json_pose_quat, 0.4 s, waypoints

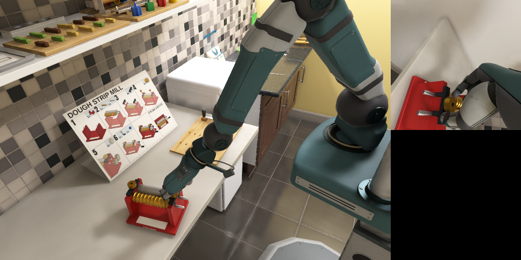R 382 407 987, 45 -5 -89, 11 99 0, 20, tips 15 23 124, 15 71 126, 6 44 74. Base. Camera -51 699 1585, 59 -55 -59, -72 -69 -8
{"arm": {"position": [0.382, 0.407, 0.987], "rotation": [0.231, 0.054, 0.971, -0.013], "gripper": 0.020, "thumb": [0.015, 0.023, 0.124], "index": [0.015, 0.071, 0.126], "middle": [0.006, 0.044, 0.074]}, "base": [0.000, 0.000, 0.000]}

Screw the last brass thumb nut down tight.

{"arm": {"position": [0.379, 0.407, 0.988], "rotation": [0.230, 0.055, 0.972, -0.013], "thumb": [0.015, 0.022, 0.124], "index": [0.016, 0.071, 0.125], "middle": [0.006, 0.043, 0.074]}}
